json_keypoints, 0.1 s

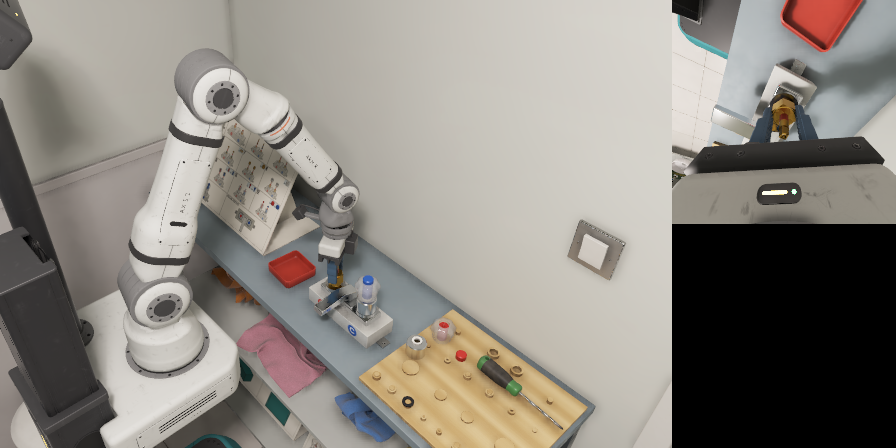R 443 -83 946, 0 0 -100, 87 50 0, 31. Base. Camera -249 -807 1873, 54 57 -62, 74 -68 2
{"arm": {"points": [443.6, -83.2, 1066.3, 420.9, -95.9, 946.3, 465.3, -70.2, 946.2]}, "base": [0.0, 0.0, 0.000]}

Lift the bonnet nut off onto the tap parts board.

{"arm": {"points": [443.9, -85.4, 1068.6, 437.7, -93.6, 948.6, 448.0, -76.5, 948.6]}, "base": [0.2, 0.0, 0.000]}
